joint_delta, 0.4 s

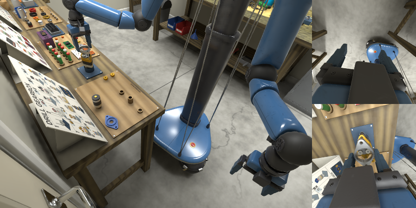R joints 48 17 93 0 -109 53, 383 -551 963, 0 0 -100, -98 19 0, 57. L joints 25 14 90 0 -104 -25, 477 403 924, 0 0 -100, 0 -100 0, 94. Torso joints 788. Base. Camera 832 242 1484, -56 -36 -75, -61 79 7

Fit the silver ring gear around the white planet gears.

R500495475500530500488 L500500501500500500500 B500500500
